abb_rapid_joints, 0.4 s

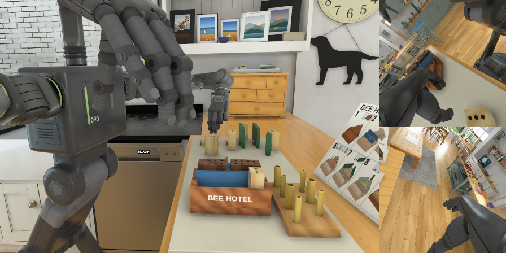R joints 118 71 -82 95 -100 93 -146, 456 -437 366, 0 0 -100, 97 -24 0, 96, tips 15 -12 123, 21 106 124, 4 106 125, -13 107 122, -28 104 102. L joints 71 81 -66 104 122 -81 -71, 355 340 150, 3 0 -100, 3 100 0, 52, tips 15 -13 125, 24 -81 126, 6 -81 125, -10 -40 67, -21 -39 60. Torso joints 374. Base. Camera 595 -672 404, -32 92 -23, 95 32 -2
T_ROB_R: MoveAbsJ [117.7,71.2,-82.0,94.6,-100.4,93.4,-146.2], vmax, fine, tool0;
T_ROB_R: g_MoveTo 96.0;
T_ROB_R: Set_thumb [15.0,-12.0,123.1];
T_ROB_R: Set_index [21.1,105.7,124.2];
T_ROB_R: Set_middle [4.0,106.3,125.3];
T_ROB_R: Set_ring [-12.5,106.7,121.6];
T_ROB_R: Set_little [-28.1,104.4,102.2];
T_ROB_L: MoveAbsJ [71.3,80.6,-66.5,104.1,122.5,-80.6,-71.0], vmax, fine, tool0;
T_ROB_L: g_MoveTo 52.2;
T_ROB_L: Set_thumb [15.0,-13.4,124.6];
T_ROB_L: Set_index [23.5,-80.6,125.7];
T_ROB_L: Set_middle [6.2,-80.5,125.2];
T_ROB_L: Set_ring [-9.9,-40.1,66.5];
T_ROB_L: Set_little [-21.0,-39.3,59.8];
Set_torso [373.7];
Set_base [0.0,0.0,0.0];

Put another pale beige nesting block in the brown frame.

T_ROB_L: MoveAbsJ [68.9,81.8,-66.7,97.0,124.5,-94.1,-91.2], vmax, fine, tool0;
T_ROB_L: g_MoveTo 52.1;
T_ROB_L: Set_thumb [14.9,-13.5,124.6];
T_ROB_L: Set_index [23.7,-80.9,125.8];
T_ROB_L: Set_ring [-9.9,-40.1,66.7];
T_ROB_L: Set_little [-21.5,-39.4,59.8];
